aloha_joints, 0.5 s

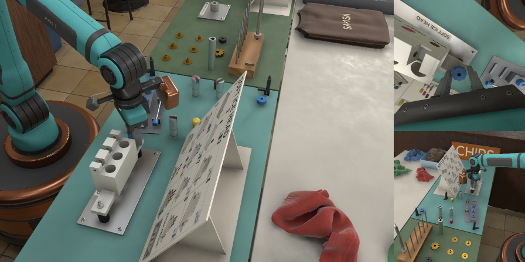R joints 17 4 104 0 72 -66, 657 -178 881, 0 0 -100, -77 64 0, 37. Camera 1051 -754 1572, -25 67 -70, 93 36 0
[0.288, 0.063, 1.816, -0.004, 1.258, -1.160, 0.33]

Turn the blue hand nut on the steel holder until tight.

[0.291, 0.064, 1.817, 0.002, 1.259, -2.316, 0.34]
